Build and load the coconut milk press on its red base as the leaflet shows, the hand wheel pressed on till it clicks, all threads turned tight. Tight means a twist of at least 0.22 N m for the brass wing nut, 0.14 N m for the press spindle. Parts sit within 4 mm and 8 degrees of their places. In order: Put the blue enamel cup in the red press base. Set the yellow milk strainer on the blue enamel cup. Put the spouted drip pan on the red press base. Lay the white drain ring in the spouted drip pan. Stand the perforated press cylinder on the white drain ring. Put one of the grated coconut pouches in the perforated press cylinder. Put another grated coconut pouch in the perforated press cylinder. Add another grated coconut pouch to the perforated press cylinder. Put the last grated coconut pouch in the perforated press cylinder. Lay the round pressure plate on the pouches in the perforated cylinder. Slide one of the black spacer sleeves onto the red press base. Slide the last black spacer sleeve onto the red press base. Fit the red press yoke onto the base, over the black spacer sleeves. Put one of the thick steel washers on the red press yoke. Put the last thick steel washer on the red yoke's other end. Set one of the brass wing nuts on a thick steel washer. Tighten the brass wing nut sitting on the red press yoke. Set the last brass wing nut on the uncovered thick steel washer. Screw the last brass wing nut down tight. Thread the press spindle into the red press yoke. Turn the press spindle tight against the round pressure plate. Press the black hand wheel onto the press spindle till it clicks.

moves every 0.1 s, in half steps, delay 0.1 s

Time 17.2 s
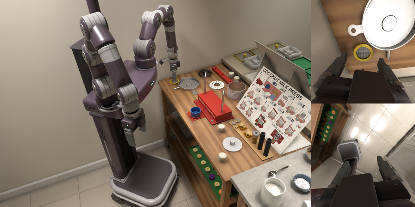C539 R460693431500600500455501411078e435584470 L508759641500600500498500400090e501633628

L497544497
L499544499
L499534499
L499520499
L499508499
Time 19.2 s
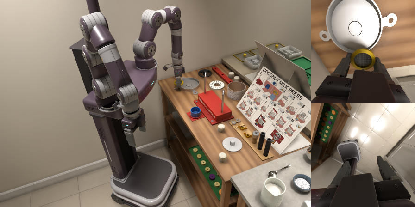C539 R460693431500600500455500411078e435584470 L516758615500600501493501400066e510631613

L539486382497506500500
L542486382497506500500
L540484380497506500500
L540486377496506498500
L542486379496508498500
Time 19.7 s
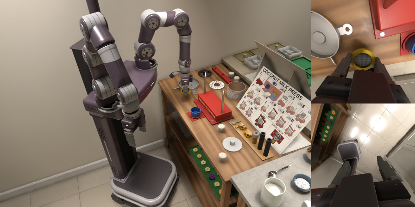C539 R460693431500600500455500411078e435584470 L525755585499600502489502401066e519628585

L539486379
L539486379497506500500
L539486379497506500500
L537486383497506500500
L530496408496504498500
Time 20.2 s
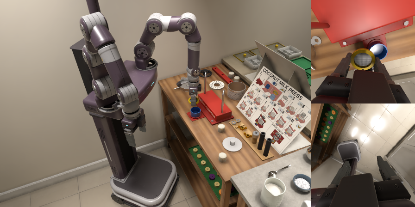C539 R460693431500600500455500411078e435584470 L535752554500600502483502401066e527625557

L520514444496504498500
L510518475497502500500
L502510493
L501502499
hold
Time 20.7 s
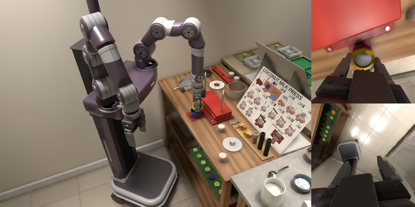C539 R460693431500600501455501411078e435584470 L538754543500600500481500402066e530627546

hold
hold
hold
L497498503
hold
hold
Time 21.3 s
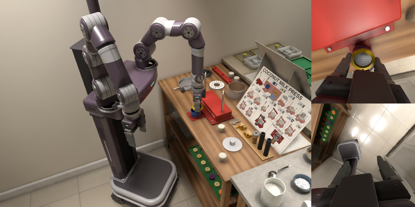C539 R460693431500600501455501411078e435584470 L538755543500600500481500402066e530628546

hold
L493506504
L487514506499500499500
L485516508
L485512508497500500500
L490510504
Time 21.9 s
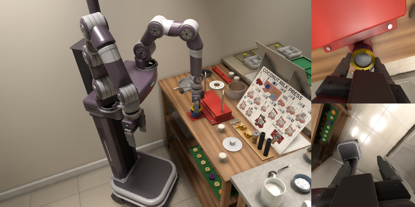C539 R460693431500600501455501411078e435584470 L537757544500600500481500402066e527630547

L496508501
L500508500
L499508501
L499506501
L499504501
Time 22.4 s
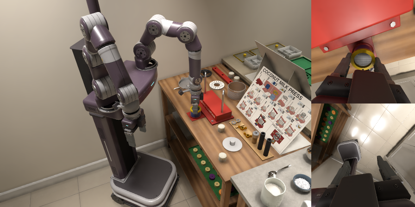C539 R460693431500600501455501411078e435584470 L535760545500600499481499402066e526633549

hold
hold
hold
L499498501
hold
hold
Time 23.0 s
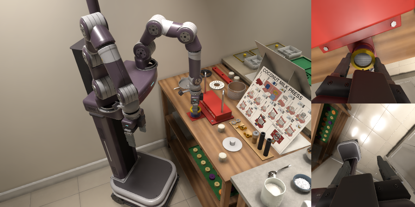C539 R460693431500600501455501411078e435584470 L535760545500600499481499402066e526634548

hold
L500500500500500500514
hold
L499498501
hold
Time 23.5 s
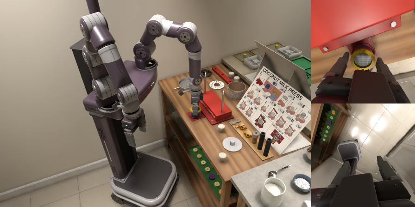C539 R460693431500600501455501411078e435584470 L535760545500600499481499402080e526634549

L499490501
L499472501
L498456515500496500500
L497450551500488500500
L495458588500482500500
